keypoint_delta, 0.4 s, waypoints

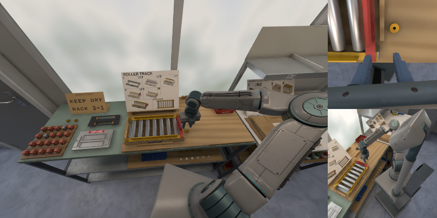R 146 585 383, 0 100 -1, 99 1 17, 36. Base. Head 18 48. Camera 734, 0 74 67, 100 0 0

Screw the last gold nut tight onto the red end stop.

R526526531510500543490500458 B500500500
